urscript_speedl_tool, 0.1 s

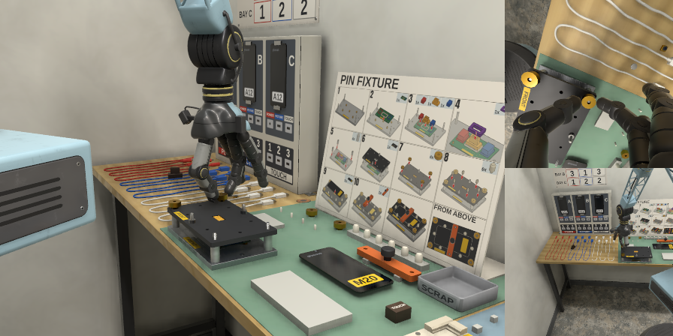R -64 275 968, 1 100 3, 64 -3 77, 24, tips 0 -25 174, 30 94 177, 0 23 178, -30 98 175. Base. Camera 350, 0 23 97, 100 0 0

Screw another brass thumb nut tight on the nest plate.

speedl(in_tool([-0.007, 0.008, -0.056, 0.00, 0.00, -0.05]), a=5)
rq_move(208)
set_thumb([0.000, 0.000, 0.000])
set_index([0.000, 0.076, -0.040])
set_middle([0.000, 0.000, 0.000])
set_ring([0.000, 0.065, -0.040])
set_base([0.000, 0.000, 0.00])
